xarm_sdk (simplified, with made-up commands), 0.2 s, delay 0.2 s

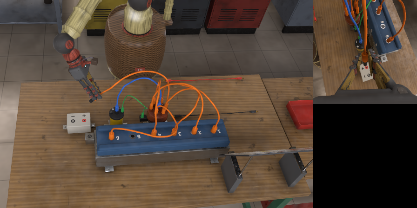R 600 -287 1067, 23 41 -88, 95 -30 11, 21. Base. Camera 1589 -351 2262, -59 21 -78, 20 97 11
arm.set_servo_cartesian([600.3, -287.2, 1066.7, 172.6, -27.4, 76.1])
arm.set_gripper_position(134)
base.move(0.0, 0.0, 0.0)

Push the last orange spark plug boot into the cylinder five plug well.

arm.set_servo_cartesian([701.5, -234.0, 1087.7, 172.3, -51.7, 69.0])
arm.set_gripper_position(0)
base.move(-0.2, 0.1, 0.0)
